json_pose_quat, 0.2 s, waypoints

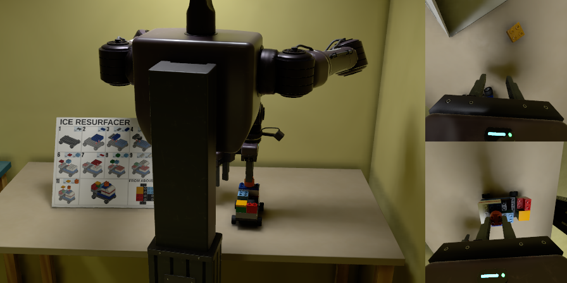R 305 -91 136, 0 0 -100, -100 -8 0, 25. L 380 16 78, 0 0 -100, 94 -35 0, 45. Base. Camera -1221 -322 852, 91 21 -36, 22 -97 0
{"right": {"position": [0.305, -0.091, 0.136], "rotation": [0.002, -0.736, 0.677, 0.001], "gripper": 0.025}, "left": {"position": [0.380, 0.016, 0.078], "rotation": [0.002, 0.822, 0.570, -0.001], "gripper": 0.045}, "base": [0.000, 0.000, 0.000]}

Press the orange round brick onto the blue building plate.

{"right": {"position": [0.304, -0.092, 0.125], "rotation": [0.000, -0.734, 0.679, 0.002], "gripper": 0.000}, "left": {"position": [0.380, 0.015, 0.078], "rotation": [0.004, 0.822, 0.570, -0.005]}}
